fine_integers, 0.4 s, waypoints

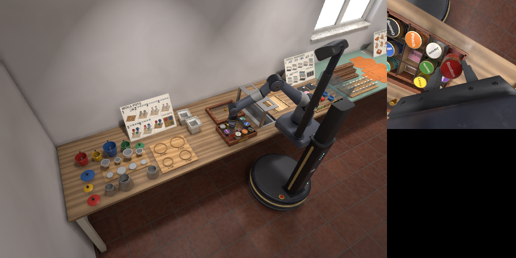R 261 511 141, -8 -8 -99, -70 72 0, 49. Base. Camera -749 1422 1510, 61 -34 -72, -47 -88 1
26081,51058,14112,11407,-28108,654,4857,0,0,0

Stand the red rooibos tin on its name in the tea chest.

26124,51131,12519,11402,-28112,657,3886,0,-8,0
